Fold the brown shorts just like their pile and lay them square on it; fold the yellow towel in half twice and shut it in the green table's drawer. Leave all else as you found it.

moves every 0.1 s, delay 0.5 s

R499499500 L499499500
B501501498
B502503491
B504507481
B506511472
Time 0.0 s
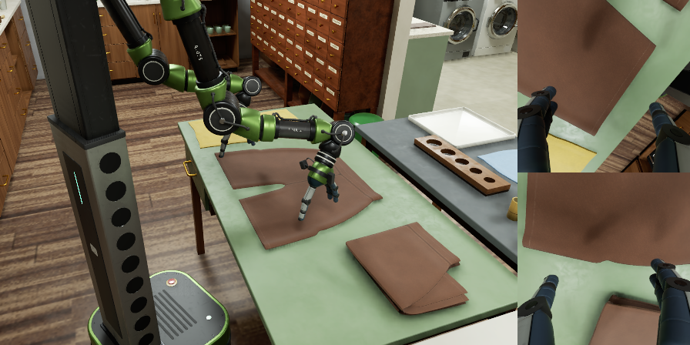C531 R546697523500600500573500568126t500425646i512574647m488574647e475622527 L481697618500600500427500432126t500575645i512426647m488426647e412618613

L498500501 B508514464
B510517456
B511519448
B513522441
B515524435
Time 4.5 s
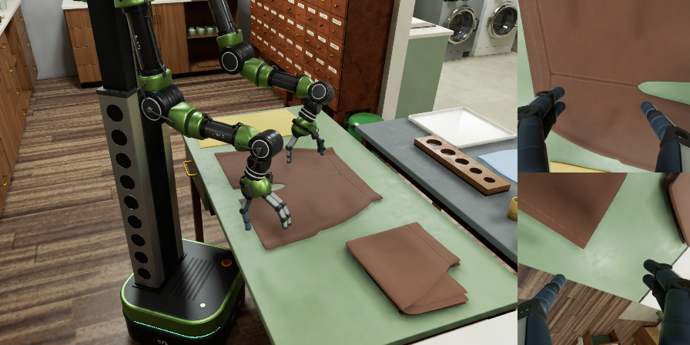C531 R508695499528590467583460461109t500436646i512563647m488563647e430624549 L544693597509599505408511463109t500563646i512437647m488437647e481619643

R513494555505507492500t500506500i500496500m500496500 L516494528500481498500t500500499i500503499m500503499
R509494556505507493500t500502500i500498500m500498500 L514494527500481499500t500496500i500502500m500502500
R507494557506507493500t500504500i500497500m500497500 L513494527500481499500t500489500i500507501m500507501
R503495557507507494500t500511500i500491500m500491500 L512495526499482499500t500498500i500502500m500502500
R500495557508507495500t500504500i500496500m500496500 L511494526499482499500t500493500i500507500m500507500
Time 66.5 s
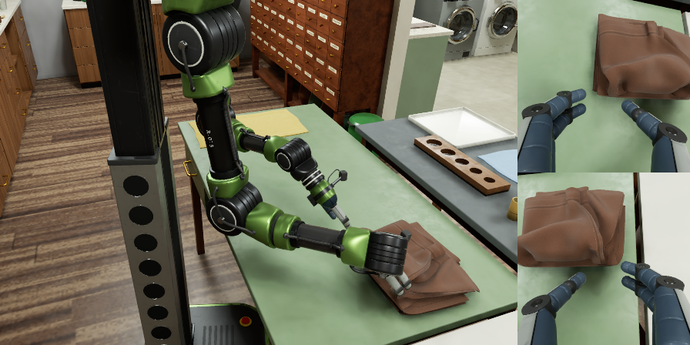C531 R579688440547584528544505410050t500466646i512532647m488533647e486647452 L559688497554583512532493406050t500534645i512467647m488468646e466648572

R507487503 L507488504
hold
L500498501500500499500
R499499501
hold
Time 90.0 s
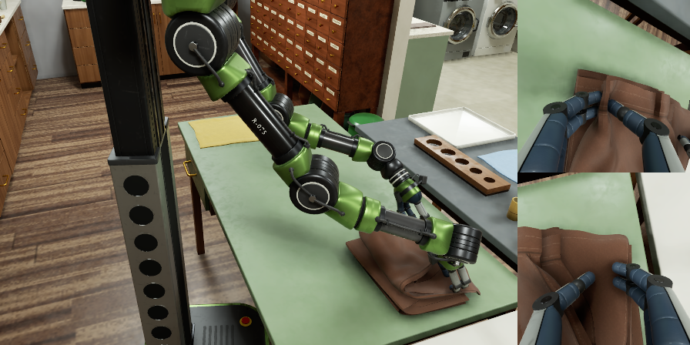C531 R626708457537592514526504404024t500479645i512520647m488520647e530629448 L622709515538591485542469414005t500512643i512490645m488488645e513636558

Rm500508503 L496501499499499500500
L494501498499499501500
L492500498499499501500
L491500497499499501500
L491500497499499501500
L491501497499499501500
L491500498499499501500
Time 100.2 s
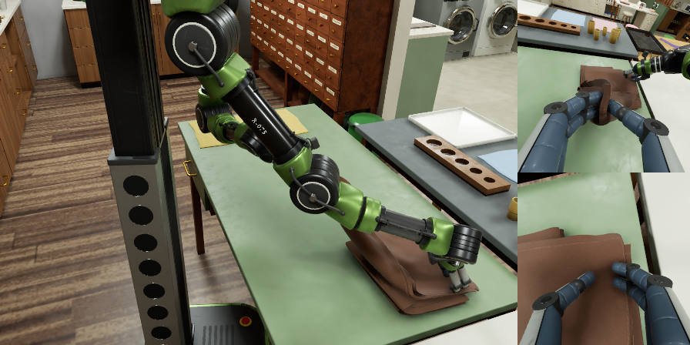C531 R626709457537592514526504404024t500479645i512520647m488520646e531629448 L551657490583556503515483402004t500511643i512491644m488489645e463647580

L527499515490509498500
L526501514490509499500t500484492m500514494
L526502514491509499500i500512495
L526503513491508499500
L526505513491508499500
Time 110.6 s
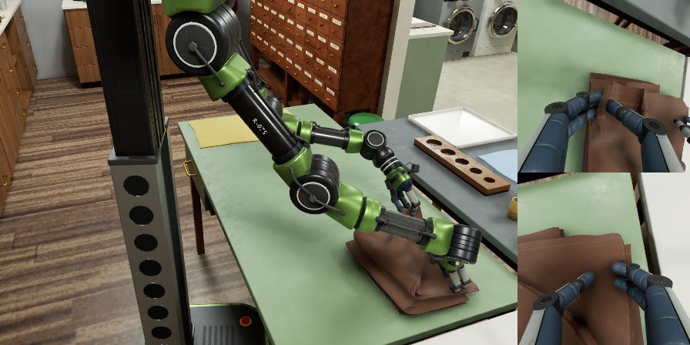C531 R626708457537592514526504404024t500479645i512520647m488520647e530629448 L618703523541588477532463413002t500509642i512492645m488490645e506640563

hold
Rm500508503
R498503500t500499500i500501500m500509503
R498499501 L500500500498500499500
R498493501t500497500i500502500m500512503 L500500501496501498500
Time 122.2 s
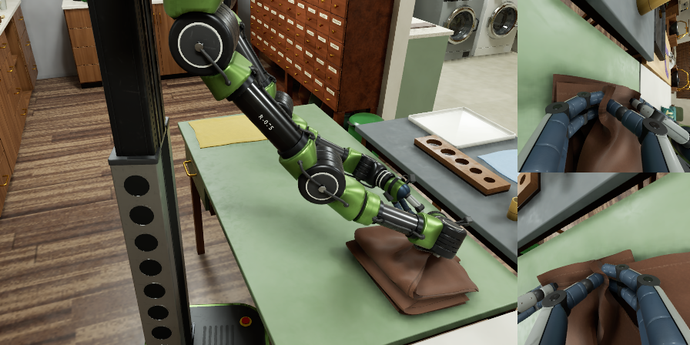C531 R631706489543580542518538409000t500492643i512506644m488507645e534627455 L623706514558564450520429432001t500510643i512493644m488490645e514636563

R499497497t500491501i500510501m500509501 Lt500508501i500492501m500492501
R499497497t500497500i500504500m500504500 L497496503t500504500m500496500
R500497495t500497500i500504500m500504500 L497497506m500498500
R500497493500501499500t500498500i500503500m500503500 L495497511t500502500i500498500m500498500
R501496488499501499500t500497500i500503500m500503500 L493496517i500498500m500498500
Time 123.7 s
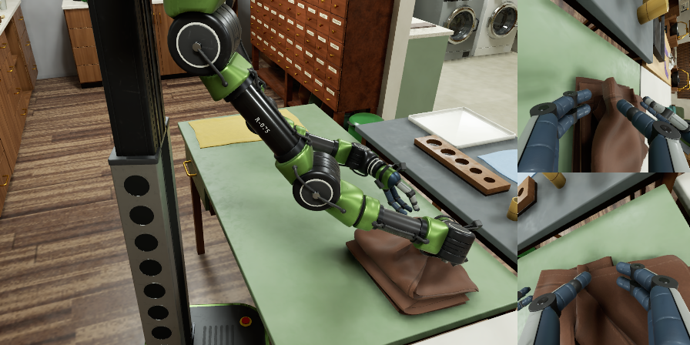C531 R633701477547579538518534408036t500473646i512526647m488526647e530629451 L618701525559565452520431431036t500527646i512474647m488474646e502642568

R488477490491499495500 L487476496516496498500
R490480492493499496500 L489479497513497498500
R492484495495499497500 L491484498509498499500
R495490497497499498500 L495491499505499499500
hold
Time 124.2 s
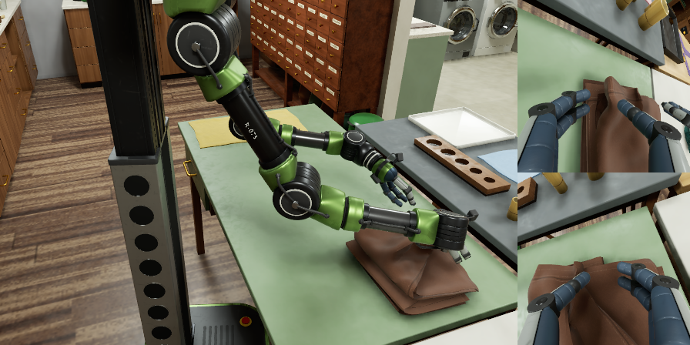C531 R629692471554579528523518405038t500472646i512527647m488527647e518637452 L613692525563573475522452415039t500528646i512473647m488473647e488646566

hold
L499499500
hold
R498499500i500499500m500499500 L497499499
R493499498500499500500 L493499497502500500500
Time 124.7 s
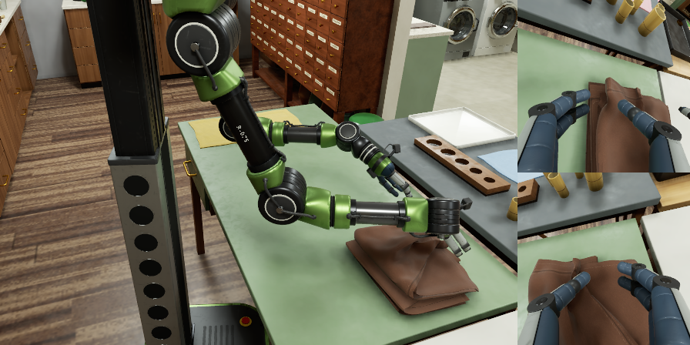C531 R626686468558579523526509404039t500472646i512528647m488527647e513639453 L609686524566575489524465410039t500529646i512473647m488473647e484647566

R488499496i500500499m500500499 L488500493503499501500i500499500
R480500492500497500500i500501500 L481500488505499501500
R474501488500496500500t500499500m500502500 L475500484507499502500t500501500m500499500
R471502486500495500500t500499499 L471501481508500502500
R470503485500495500500t500498499i500501500m500502500 L470502480508500502500i500499500
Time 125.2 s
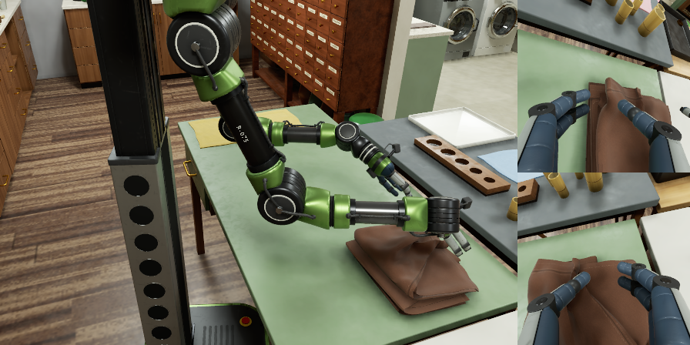C531 R626686468558579522526508404038t500472646i512527647m488527647e513639453 L609685524566575489524465409039t500529646i512473647m488473647e484647566

R470504485500496500500i500501500 L471503480508499502500t500501500m500499500
R470505485500496500500t500499500 L471504480508499502500
R471507485500496500500 L472505481507500501500
R472509485500495500500 L471507481506500501500
R473511485500496500500 L471510482506500501500
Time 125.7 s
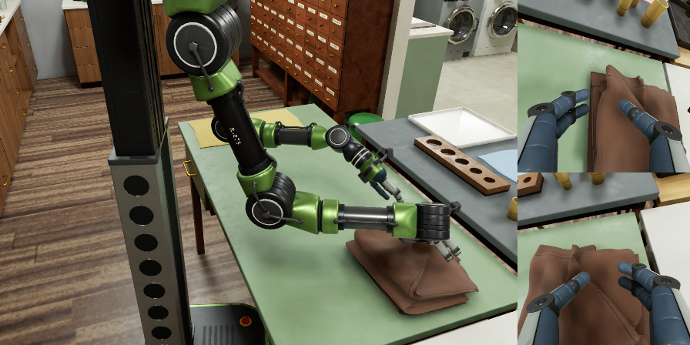C531 R617686464556579525531508405040t500471646i512528647m488528647e507642452 L600686518564577497526475407040t500529646i512472647m488472647e479647566

R474513485500496500500 L472511481506500501500
R474515485500496500500 L473514482506500502500
R475516485500496500500 L474515482505501502500
R479514488500497500500 L478514485504501502500
R484511491500498500500 L483511489503500501500
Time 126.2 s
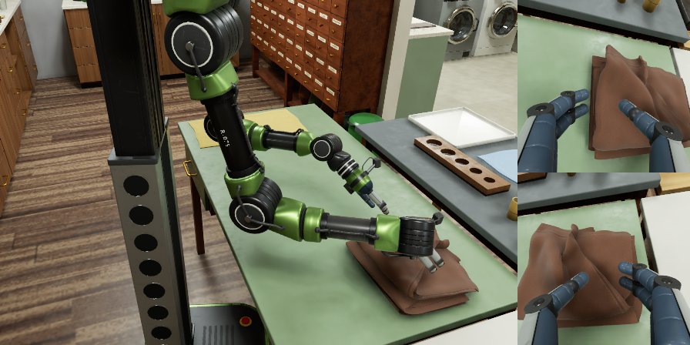C531 R604689457555578529537509407042t500470645i512529647m488529646e499644451 L587689510562578506527486405042t500530646i512471647m488471647e473648567

R490506495 L490506494502500500500
hold
hold
hold
L499499501
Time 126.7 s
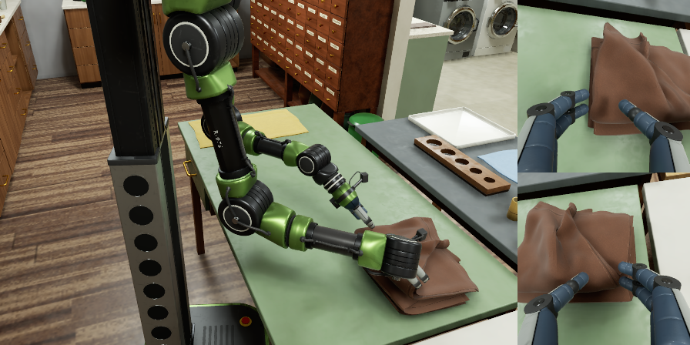C531 R594696451553578532542509410042t500470645i512529647m488529646e493646451 L577695502561579512527494404042t500530646i512471647m488471647e471648567

hold
R500500501 L499500501
R502502500 L499503502
R504504499499500500500 L499507503
R506507498 L500510504
R507509499 L500512504500500501500
R506511499 L500513504
R505511500 L500514503
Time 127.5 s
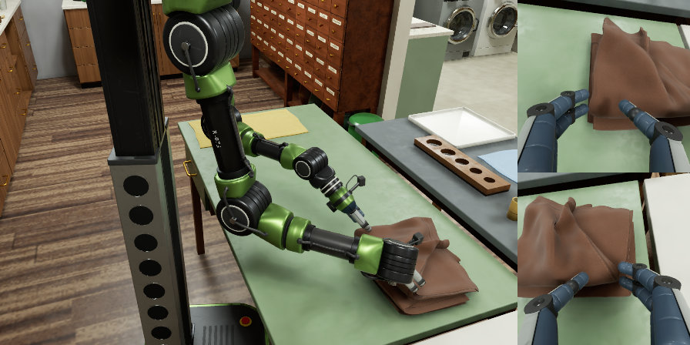C531 R593697450553578533542509410042t500470645i512529647m488529646e492646451 L575696501561578513527495404042t500530646i512471647m488471647e471648567

R503512500 L499514502
R502512501 L499514500
R500513502 L499514499
R500512502 L500513499
R499510503 L500510499
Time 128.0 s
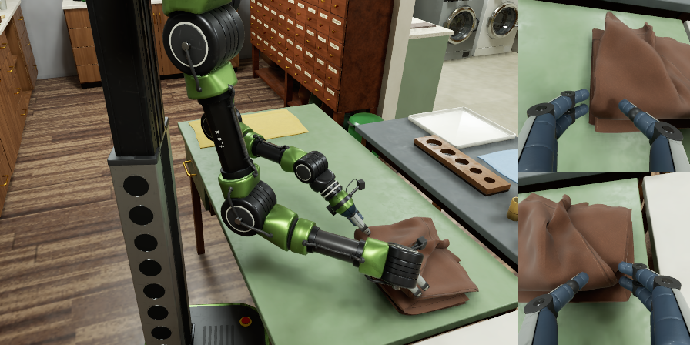C531 R596701449553579532542508410042t500470645i512529647m488529646e496645450 L576701502560579513527495404042t500530646i512471647m488471647e471648567

R499507502 L499506499
L499503500
R499501501
hold
hold
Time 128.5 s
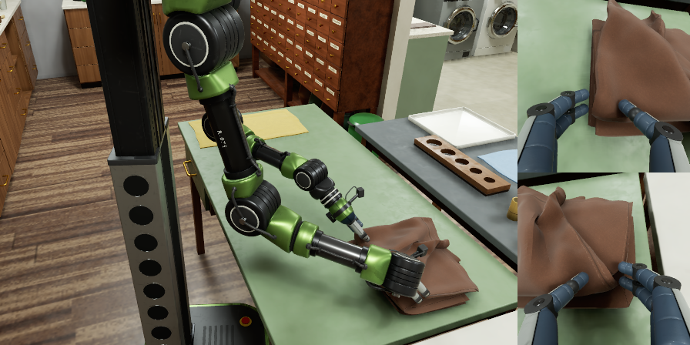C531 R597706449553578532542508410042t500470645i512529647m488529646e497645449 L576706502560579513527495404042t500530646i512471647m488471647e472648566

hold
R499500502 L499500500t500499500i500501500
Rt500506499i500495499m500496500 L500500499t500495499i500504499m500503499
R499500503t500514496i500489497m500490498 L500500498t500496500m500503500
R498500503t500521493i500483495m500483496 L500500498t500495499i500505499m500504500
R498500503t500521492i500483495m500483495 L500500498t500488497i500509498m500509498
R498499503t500515495i500487497m500486496 Lt500480493i500516496m500516496
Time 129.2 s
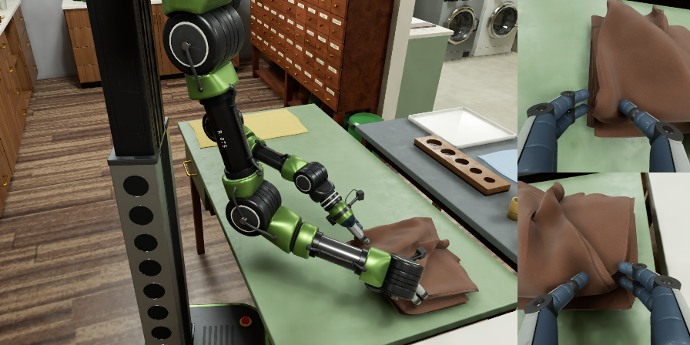C531 R597708450553578532542508410042t500470645i512529647m488529646e497645449 L576708502560579513527495404042t500530646i512471647m488471647e473648566

R498499503t500508498m500490498 L500500499t500479492i500516495m500517495
R498500503t500503501i500496501m500493499 L500500499t500484494i500514496m500514496
R498500503t500501502i500499501m500496500 L500500498t500489496i500510497m500510497
R498501504i500499501 Lt500492498m500508498
R498501504500499500500t500500501m500497500 L500500499i500506499m500507499
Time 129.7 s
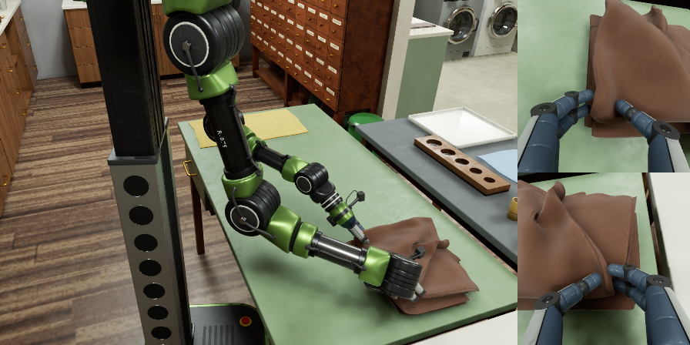C531 R596708450553578532542508410003t500492638i512510642m488514643e497645449 L576708501560579513527495404021t500519643i512482645m488480645e473648565

R498501504t500502500i500498500m500495499 L500500499t500491497i500507498m500508498
R498501504 L500500498t500490496i500509497m500510497
R498501504t500505499i500496499m500492498 L500501498t500490496
R498502504t500509496i500492497m500488496 L500501498t500489496i500510497m500511497
R498502504t500510495i500491497m500488496 Lm500511496
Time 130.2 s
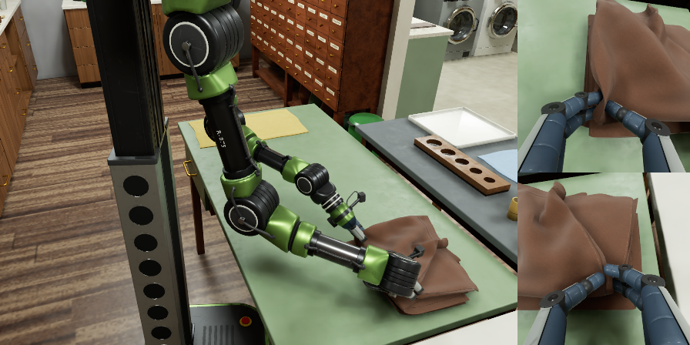C531 R596708451553578532542508410001t500493641i512508643m488513644e496645450 L576708500560579513527495404002t500509640i512491643m488489643e474648565

R498502504t500511495i500490497m500488496 L500501498t500489495i500511496m500512495
R498501504i500491496 L500501498t500488494m500513495
R498501504i500491496m500489496 L500501497i500512495
R498501504t500512495i500490496m500488496
Rt500512494 L500501498
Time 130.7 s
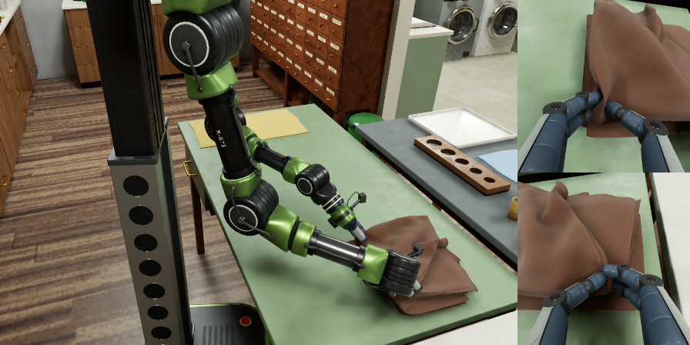C531 R596708452553578532543508410000t500495641i512507643m488509644e496645450 L577708499560579513527496404001t500508641i512491644m488489645e475648564

hold
Ri500489495m500487495
hold
hold
R499499502 L500498500499500500500
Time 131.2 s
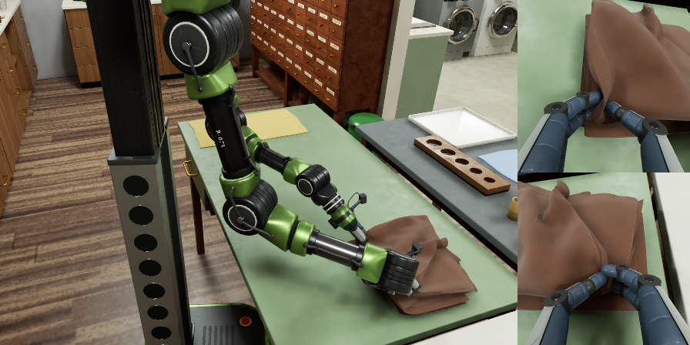C531 R595708453553578532543508410000t500496641i512506644m488509644e496645450 L577708498560579513527496404000t500507641i512492644m488489645e475648564

R500496502500500501500t500512493 L500495500499500501500
R500491502499500502500 L501491500499500502500
R501487502499500502500 L501487500499500502500m500513495
R501484502499500502500m500487494 L501484501498500502500
R501484501499500502500t500512494 L501483501498500502500
R501483501499500503500 L501484502499500502500t500487494
R501484501499500503500 L501484501499500503500
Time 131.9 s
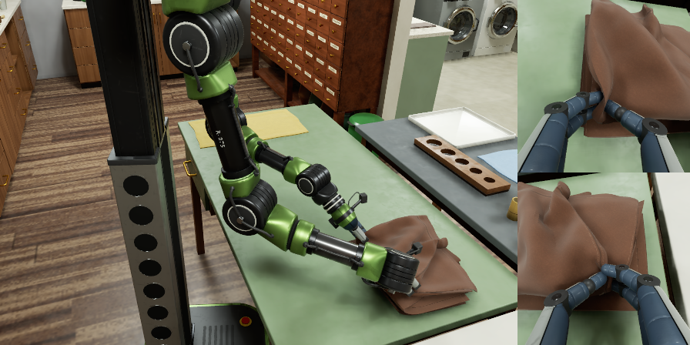C531 R595708453553579532543508410000t500496641i512505644m488508645e495645451 L577708498559579513527495404000t500507641i512492644m488489645e475648564

R501486501 L501487501m500512495
R500489501499500502500 L501490501499500502500i500512495
R500493501 L500493501m500513495
hold
hold
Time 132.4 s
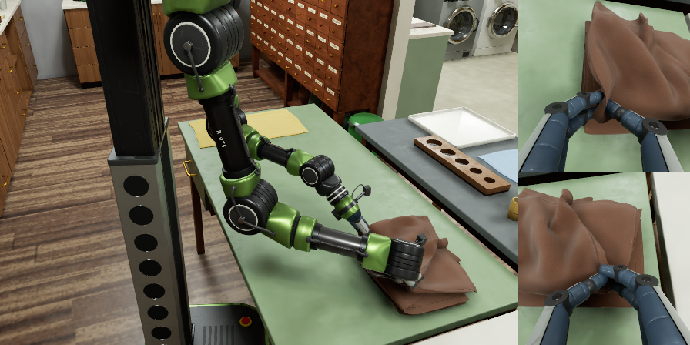C531 R596701454549581531543508410000t500497641i512503643m488508645e496645451 L578701498557582511527495404000t500507641i512492644m488490645e475648564

hold
Lm500513494
hold
hold
hold
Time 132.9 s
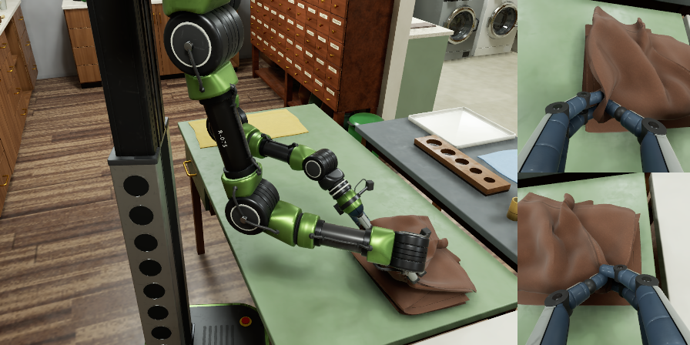C531 R597698454548583530542508410000t500497641i512503643m488508645e497645451 L578698498555583511527494404000t500507642i512492645m488491645e476647564

hold
R498505500501500498500 L498505500501500499500
R497510499501500497500 L497511500501500497500
R496515498502500496500 L496515500502500496500
R497515498501500496500 L495516500502500496500
R497516498501500496500 L495516500502500496500
R498515498501500497500 L496515500501501496500
R498510497501500499500t500506497i500496498m500491496 L497511500
R499504497500500501500t500495502i500506502m500500499
R499500497499500503500t500487504i500513503m500507501
R499499497499500504500t500487505i500512503m500507502 L499500501500500500500
